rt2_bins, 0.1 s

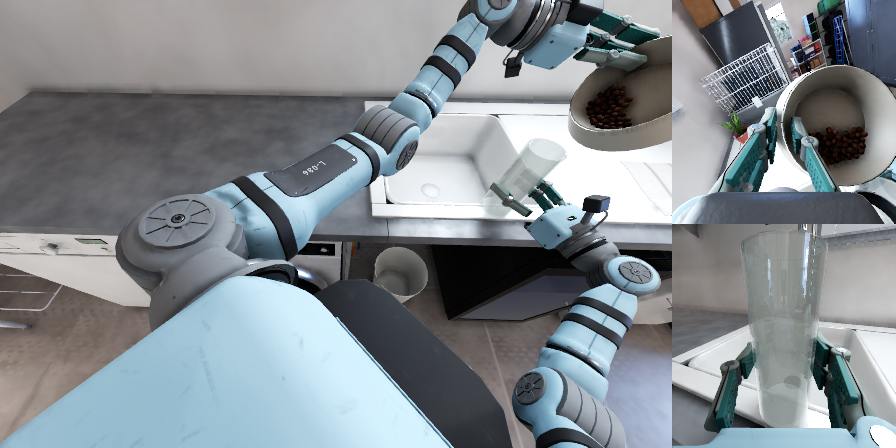R 592 45 998, 41 91 -6, 91 -41 0, 63. L 679 48 1223, 59 -79 -16, -77 -48 -42, 18. Camera 69 51 1375, 38 40 -83, 73 -68 0

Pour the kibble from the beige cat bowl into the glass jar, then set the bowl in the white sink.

0 128 128 128 128 128 128 142 128 128 128 128 128 128 255
